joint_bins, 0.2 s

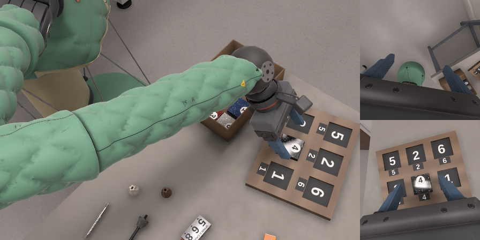R joints -28 118 22 124 74 -60 81, 700 -463 862, 46 -20 -87, -40 -92 0, 80. L joints 112 25 -93 87 109 -97 62, 809 12 1055, 0 0 -100, 0 -100 0, 110. Torso joints 453. Camera 570 -847 1582, -13 50 -85, 99 7 -12

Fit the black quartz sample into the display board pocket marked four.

143 127 129 130 142 119 120 186 128 128 128 128 128 128 128 255 128
